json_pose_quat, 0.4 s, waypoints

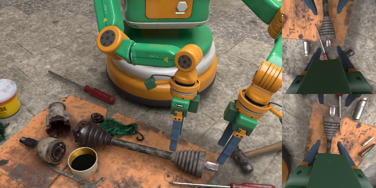R 407 8 102, 19 -6 -98, 93 -30 20, 59. L 448 121 102, 7 -25 -97, -94 30 -14, 54. Camera 860 -92 655, -75 1 -66, 2 100 0
{"right": {"position": [0.407, 0.008, 0.102], "rotation": [0.080, 0.805, 0.585, 0.057], "gripper": 0.059}, "left": {"position": [0.448, 0.121, 0.102], "rotation": [0.045, 0.581, -0.803, 0.122], "gripper": 0.054}}

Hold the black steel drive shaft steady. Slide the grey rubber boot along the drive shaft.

{"right": {"position": [0.421, 0.004, 0.038], "rotation": [0.079, 0.805, 0.584, 0.059], "gripper": 0.056}, "left": {"position": [0.456, 0.102, 0.039], "rotation": [0.041, 0.580, -0.804, 0.121], "gripper": 0.045}}
